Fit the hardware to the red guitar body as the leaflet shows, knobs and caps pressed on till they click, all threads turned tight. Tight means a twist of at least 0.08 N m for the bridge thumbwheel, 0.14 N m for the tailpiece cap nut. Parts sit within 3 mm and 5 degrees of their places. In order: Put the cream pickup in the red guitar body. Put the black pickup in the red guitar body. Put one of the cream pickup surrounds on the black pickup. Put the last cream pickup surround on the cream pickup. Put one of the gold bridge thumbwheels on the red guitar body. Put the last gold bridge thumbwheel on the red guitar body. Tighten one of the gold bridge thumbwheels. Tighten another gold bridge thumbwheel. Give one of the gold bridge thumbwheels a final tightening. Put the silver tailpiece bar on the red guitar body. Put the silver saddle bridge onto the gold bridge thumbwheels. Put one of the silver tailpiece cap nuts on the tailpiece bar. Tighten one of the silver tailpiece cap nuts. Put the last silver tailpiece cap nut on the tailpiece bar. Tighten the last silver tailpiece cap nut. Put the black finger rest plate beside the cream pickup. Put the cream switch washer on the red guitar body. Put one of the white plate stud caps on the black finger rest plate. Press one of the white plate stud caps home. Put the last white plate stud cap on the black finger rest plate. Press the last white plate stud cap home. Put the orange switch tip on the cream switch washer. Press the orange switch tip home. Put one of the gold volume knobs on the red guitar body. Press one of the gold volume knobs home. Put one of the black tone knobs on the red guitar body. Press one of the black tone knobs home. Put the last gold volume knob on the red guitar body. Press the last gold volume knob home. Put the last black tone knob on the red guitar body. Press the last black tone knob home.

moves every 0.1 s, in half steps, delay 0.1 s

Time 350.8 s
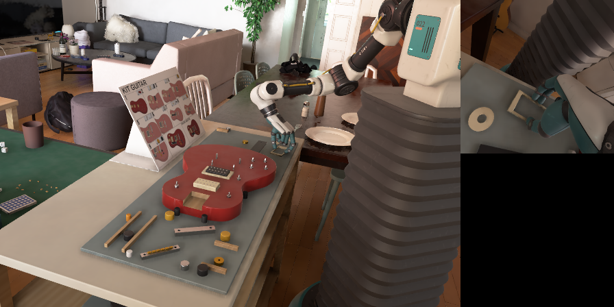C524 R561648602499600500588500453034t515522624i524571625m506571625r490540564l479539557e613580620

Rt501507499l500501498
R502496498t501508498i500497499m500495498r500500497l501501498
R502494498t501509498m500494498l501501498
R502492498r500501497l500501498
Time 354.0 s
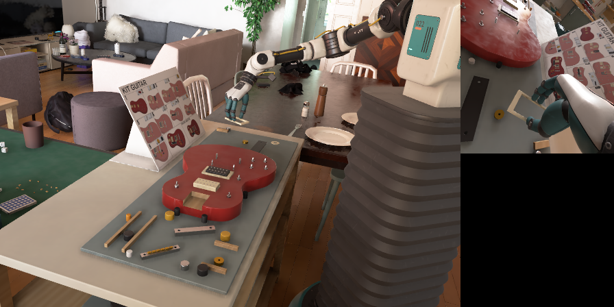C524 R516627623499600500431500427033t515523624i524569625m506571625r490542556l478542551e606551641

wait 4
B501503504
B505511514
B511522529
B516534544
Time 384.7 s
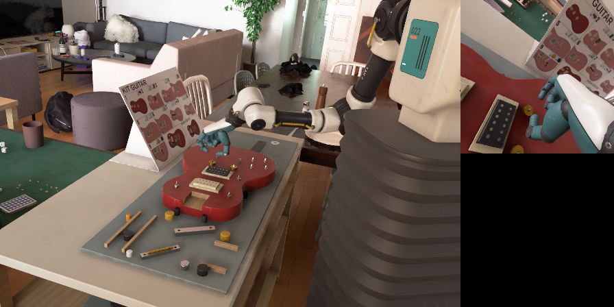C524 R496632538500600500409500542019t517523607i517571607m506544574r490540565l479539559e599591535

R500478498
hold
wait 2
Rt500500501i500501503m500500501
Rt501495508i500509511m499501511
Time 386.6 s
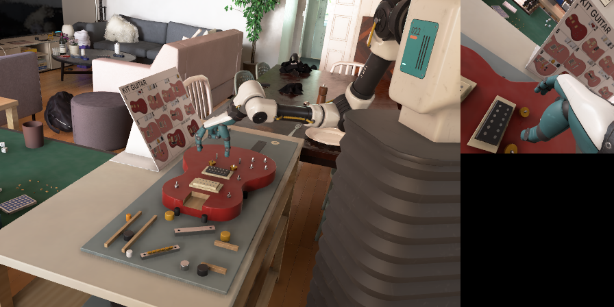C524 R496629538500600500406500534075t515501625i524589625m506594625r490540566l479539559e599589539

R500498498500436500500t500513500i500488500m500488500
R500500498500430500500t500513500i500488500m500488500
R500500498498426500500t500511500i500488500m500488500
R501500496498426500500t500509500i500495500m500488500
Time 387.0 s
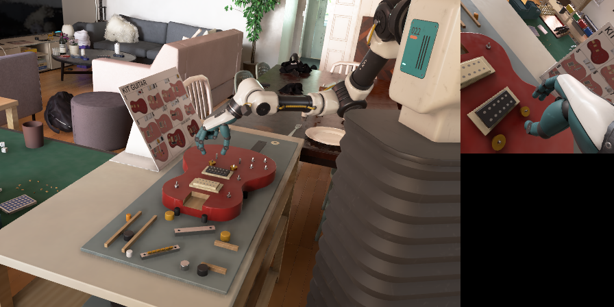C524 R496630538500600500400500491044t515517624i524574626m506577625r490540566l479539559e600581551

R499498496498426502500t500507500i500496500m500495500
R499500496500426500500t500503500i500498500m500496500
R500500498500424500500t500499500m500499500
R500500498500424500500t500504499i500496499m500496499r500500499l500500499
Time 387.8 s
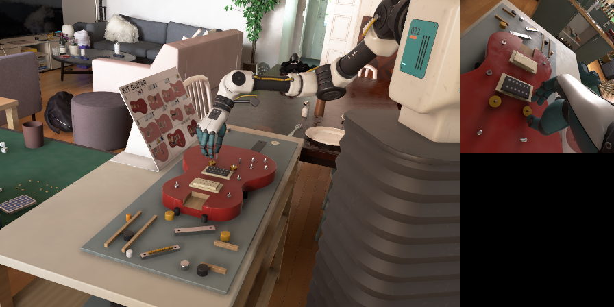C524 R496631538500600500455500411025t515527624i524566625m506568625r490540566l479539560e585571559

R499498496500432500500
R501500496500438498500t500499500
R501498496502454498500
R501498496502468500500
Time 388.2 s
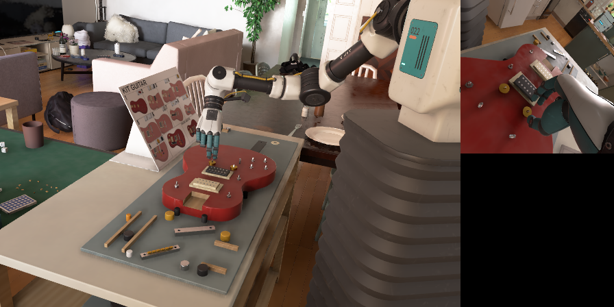C524 R496631537500600499499499400027t515526624i524568625m506568625r490540566l478539560e572574550

hold
R504496499500494500500
R504496499
hold
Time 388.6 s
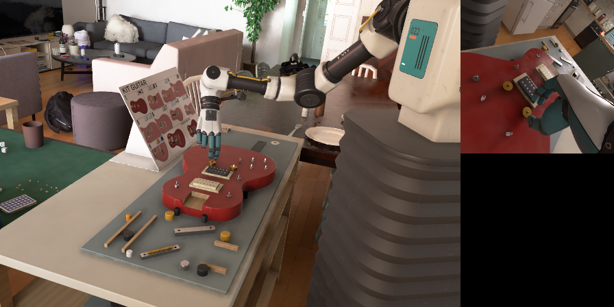C524 R496631537500600499509500400028t515526624i524568625m506568625r490540566l478539560e568574546

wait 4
R504496499
hold
hold
hold
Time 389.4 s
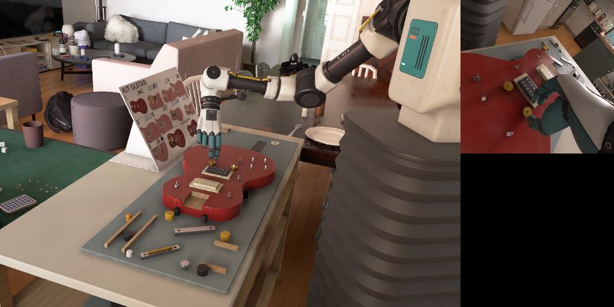C524 R496631537500600500509500400028t515526624i524568625m506568625r490540566l478539560e568574546

R502498498502488500500
R500500500502476500500
R498510500500466500500
R498522502500464500500
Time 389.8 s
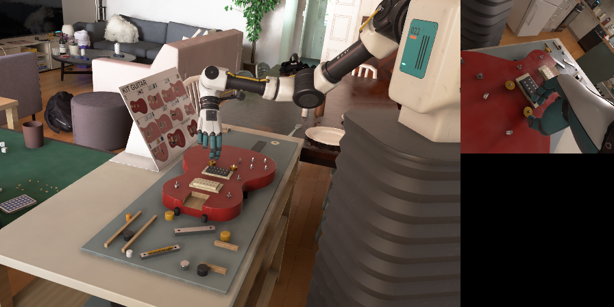C524 R496632537500600500516500401028t515526624i524568625m506568625r490540566l478539560e565574544

R502530500500474500500
R504526497
R504516499
hold
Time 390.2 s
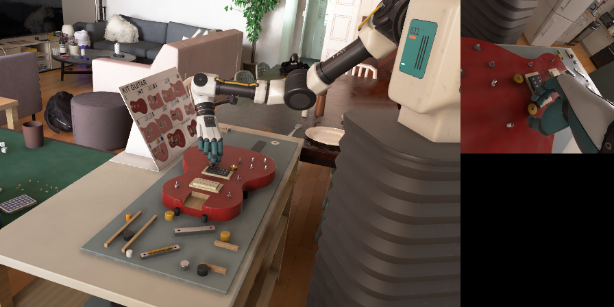C524 R496637538500600500533500406028t515526624i524568625m506568625r490540566l478539560e559574538

Rm500500501
Rm500501501
hold
Rt500504500i500496500m500496500
hold
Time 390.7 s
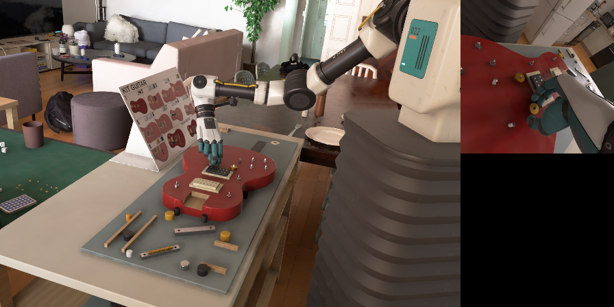C524 R496638538500600500533500406027t515526624i524568625m507567625r490540566l478539560e558574537

Ri500496500m500496500
Rt500503500i500496500m500496500
Rt500503500i500496500m500501500
Rt500503500i500496500m500501500
Ri499499499m500498499
Rt501508498i499496499m499494499r500500497l501501498
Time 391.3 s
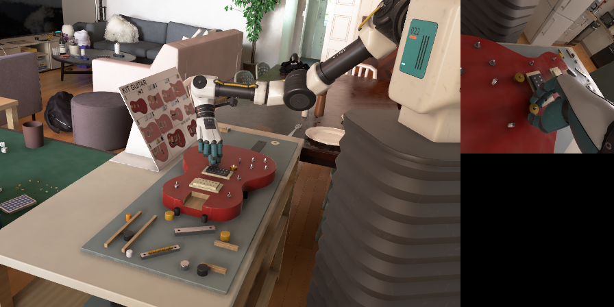C524 R496638538500600500533500406017t515531624i524562626m507564625r490540566l478539560e558574537

hold
Rt501509497i499495498m500495498r500500497l501500497
R502496498500510500500t501510497i499494498m500495498r500500497l501500497
R502496498500530500500t501511497i499493498m500494498
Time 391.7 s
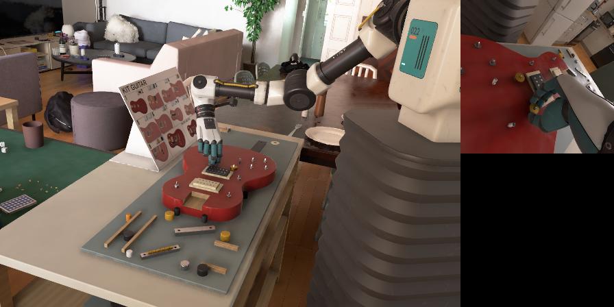C524 R496638538500600500533500406015t515532624i524562625m506562625r490540563l479539557e558574537

R502496500502560502500r500500497l500500498
R504496499502588502500t501512497m500494498r500500497l500500498
R504496499500604502500i498492498l500500498
R504498499498606500500t501513496i498491497m500493497r499501497l500501498
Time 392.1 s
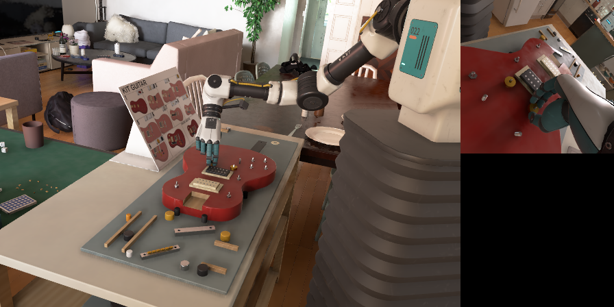C524 R496638538500600502488502401014t515533624i524562625m506562625r491540559l479540554e569576545

R504498497498600502500t502515495i498490497m500492497l500501498
R502498498498594502500
R502498498500590502500r500501499l500501498
R502498498500590502500
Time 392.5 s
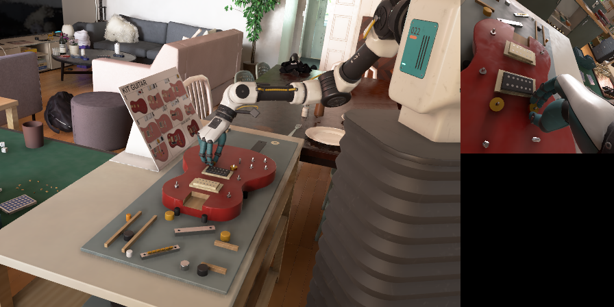C524 R496638538500600500429501430013t514533624i524561625m506562625r490541557l478541552e588575556

R501498496500588502500
R501498496500588502500m500491496r500501499
R501498496500590500500
R500498498500596500500
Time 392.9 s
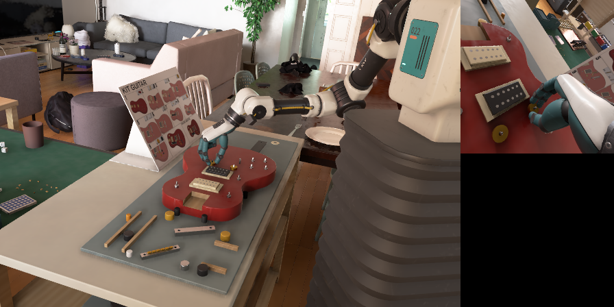C524 R497638537500600500402500482013t514533624i524561625m506562626r490542556l478542551e599581551

R500498498502604500500
R499498496502614500500
R499498496502616500500
R500498498502620500500
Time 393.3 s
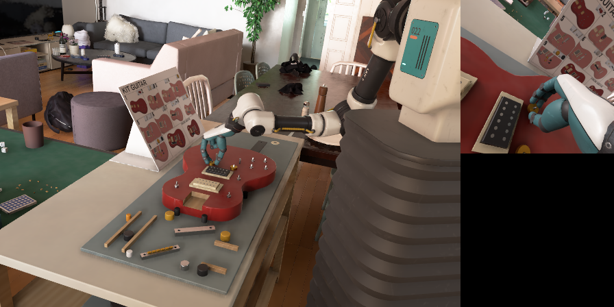C524 R496638537500600499414500551013t514533624i524561625m507562625r490542556l478542551e599592533

R500498498502620500500
R500498498502620498500
R500498498502620498500
R499498496502620498500
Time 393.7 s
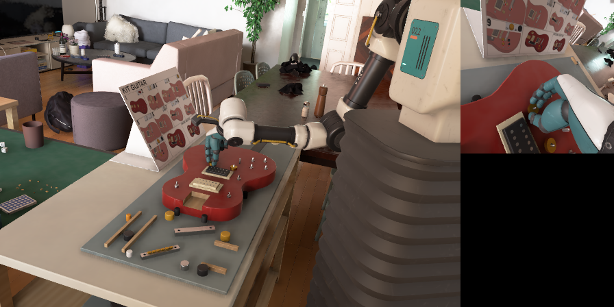C524 R496638537499600499478500598014t514532624i524561625m507561625r490542556l478542551e586596514

R500496498502608498500t504516495i498492497m499492497r500501500
R500496498500584498500
R500496498500554498500
R502496498500528498500
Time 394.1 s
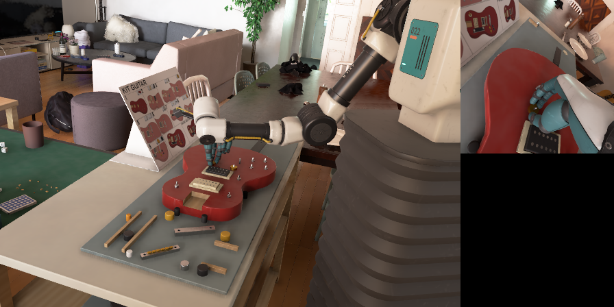C524 R496638537499600500542500591013t514532624i524560625m506561625r490543556l478542551e567590507

hold
hold
hold
R502496498500494500500t502509497i499495498m500496498
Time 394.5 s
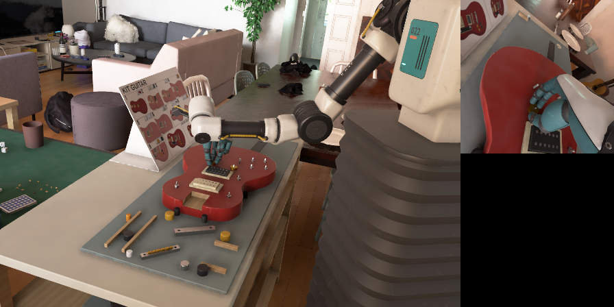C524 R496638537500600500549500587014t515532624i524561625m506561625r490543556l478542551e564588507

R502496498500484500500t500501500i500499500m500499500
R502492498500458500500t500498500i500502500m500502500
R502488498500430500500t500496500i500504500m500504500
R502488498500400500500t500495500i500505500m500506500r500499502l500499501
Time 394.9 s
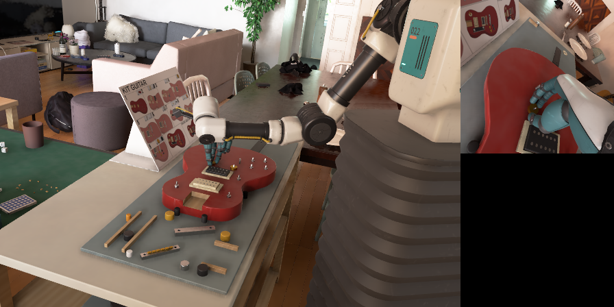C524 R496638537500600500532500595017t515530624i524563625m506563626r490543556l478542551e567590507

R504492499500384500500i500505500m500506499r500497503l500499503
R504494501502374500500m500503500r500498506l501498506
R504496499500372502500i500501500
R504496499500374502500r500500503
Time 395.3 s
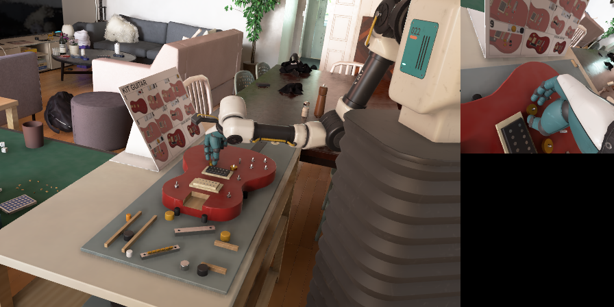C524 R496637537501600500455500589027t515526624i524568625m506569625r490541561l479540555e585596514

R502498498500374500500m501499500r500500502l500500502
R502498498500376500500r500500502
R500498498498382500500r500500502l500500502
R500496500496392501500r500500502l500500502
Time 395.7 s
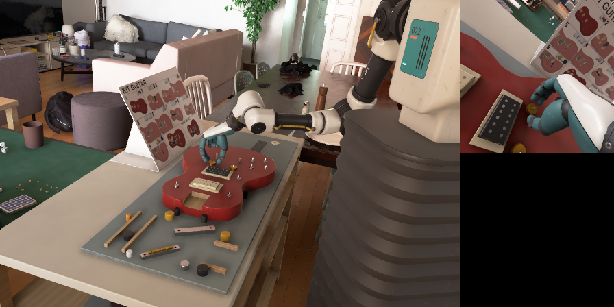C524 R497637537501600502403500525027t514526624i524568625m507568625r490541564l479539558e599591535

R500496500498402500500
R500496500498408500500r500500501
R500498498498412498500
R500496500498416498500
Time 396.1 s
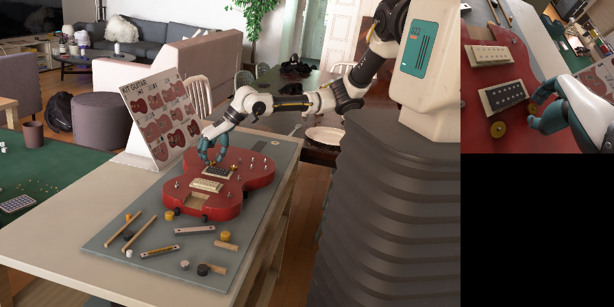C524 R497637537500600502408500460027t514526624i524568625m507568625r490541566l478539560e598579553

R500496500498414498500
R500496500498410498500
R498496498498406498500
R498498498498400498500
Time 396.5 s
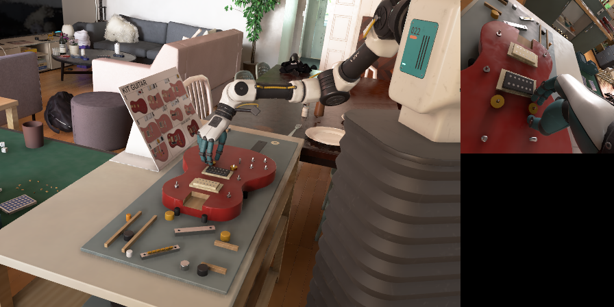C524 R496637538499600501447501415027t514526624i524568625m507568625r490541566l478539560e587574556

R499500496500394498500
R499502496499394496500
R501502494499412496500
R503500494499438496500
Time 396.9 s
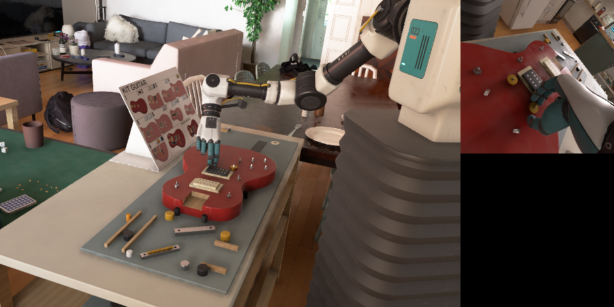C524 R496638538499600501513501401027t514526624i524568625m507567625r490541566l478539560e568576544

R505498495499468496500
Rm500503501
R506496497500498498500m500504501
hold
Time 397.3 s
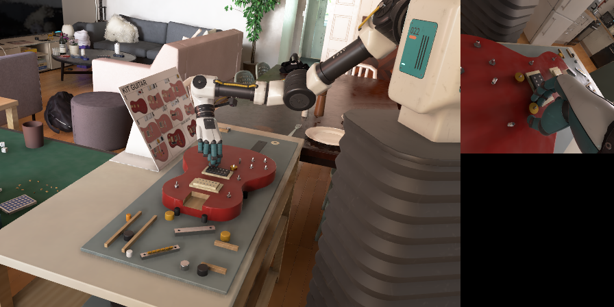C524 R496638538500600500533500406026t514526624i524568625m506566625r490541566l478539560e558574537

Rt501502500i500497500m500500501
Rt501505500i500495500m500497501
R502498498i500495500m500496500
Rt500504500i500495500m500495500
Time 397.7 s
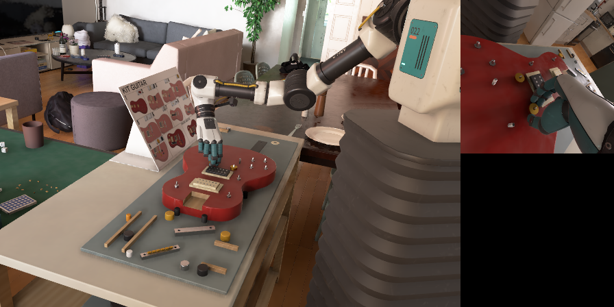C524 R496638537500600500533500406020t515529624i524564625m506564625r490541566l478539560e558574537

Rt500504500i500495500m500495500
Rt500499500i499499500m500499500
Rt500506498i499496498m500498498r500500499l501500499
Rt501513496i498493497m499495497r500500497l501500497
R502496500t501517495i498491497m499492497
R502494500500514500500r500500497l500500497
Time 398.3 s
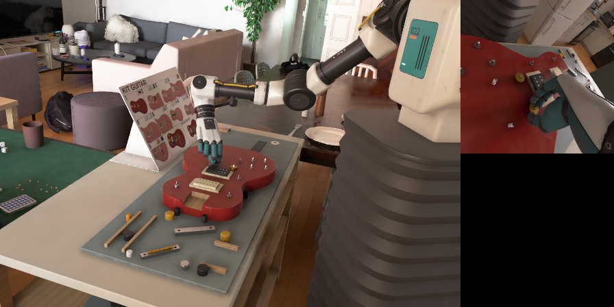C524 R496638537500600500533500406015t515532624i524562625m506562625r490541564l479539558e558574537

R502496498500534500500i499491497r500500497
R502496500502566502500m500493497l500500498
R504496499500594502500r500500497l501501498
R504496499500606502500l501501498
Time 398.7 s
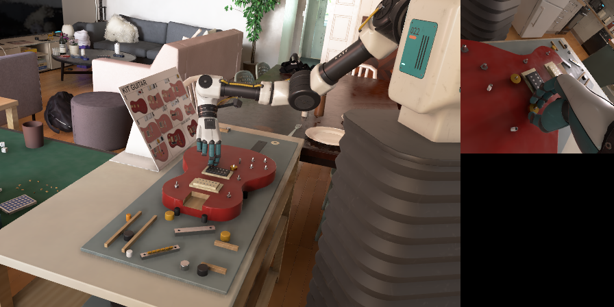C524 R496638538500600501511501401013t515533624i525562625m506561625r491540561l479539555e565575542

R504496499498606502500r499501497l500501498
R502498498498600502500
R502498498500594502500
R502498498500590500500r500501498l500501498
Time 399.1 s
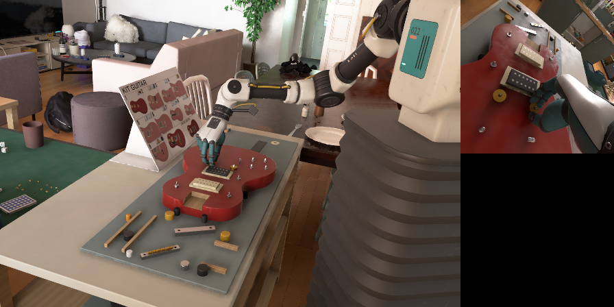C524 R496638538500600501444501417013t515533624i525561625m506561625r490541558l479541553e585575555

R501496496500588502500
R501496496500588502500
R501496496500588502500
R500498498500592502500
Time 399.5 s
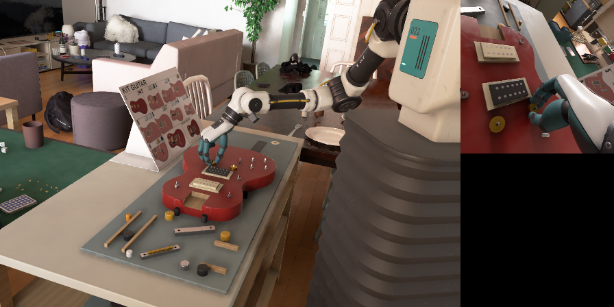C524 R496638537501600500407501463013t514533624i525561625m506561625r490542556l478542551e597579553

R500498498502598502500
R500498498502608500500
R500498498502614500500
R500498498502618500500
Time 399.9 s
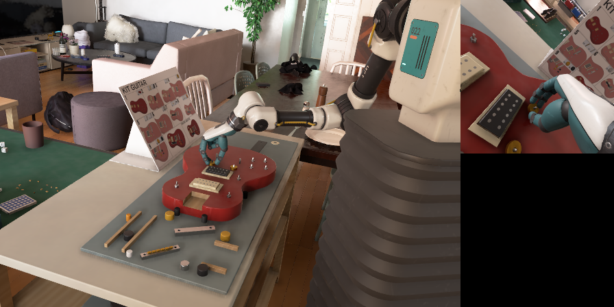C524 R497638537500600499404500528013t514533624i525561625m506561625r490542556l478542551e600590537

R500498498502618500500t503514495m500492496r500501500
R500498498502620498500
R500496498502620498500
R500496498502620498500
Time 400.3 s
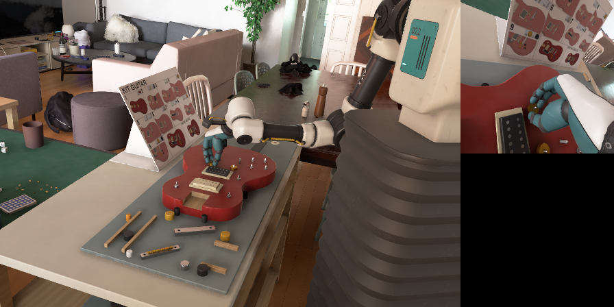C524 R496638537499600499453500588013t515532624i525561625m506560625r490542556l478542551e589596517

R500496498502620498500
R500496498502604498500
R500494498502580498500m500494498
R500494498502548498500
